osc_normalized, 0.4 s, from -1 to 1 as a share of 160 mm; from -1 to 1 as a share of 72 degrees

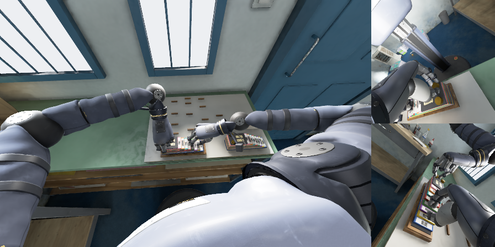R 336 -173 63, 12 32 -94, 31 89 34, 15, tips 15 32 124, 24 62 125, 7 62 125, -10 40 66, -21 39 59. L 368 -25 103, 0 0 -100, 98 -20 0, 9, tips 15 -33 124, 24 -57 126, 5 -58 125, -10 -43 56, -22 -42 51. Base. Head -23 55. Camera 116 -29 597, 53 -22 -82, -39 -92 0

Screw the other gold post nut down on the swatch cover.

[0.001, -0.002, 0.003, 0.000, 0.000, 0.000, 0.61, 0.000, 0.000, 0.000, 0.000, 0.000, 0.000, 0.002, -0.002, -0.006, 0.000, 0.000, 0.000, 0.000, 0.000, 0.000, 0.002, -0.002, 0.003, 0.001, -0.007, 0.358, 0.62, 0.000, 0.072, 0.014, 0.008, -0.052, 0.009, -0.003, -0.047, 0.010, 0.000, 0.000, 0.000, 0.000, 0.000, 0.000, 0.000, 0.000, 0.000, 0.000, 0.000]
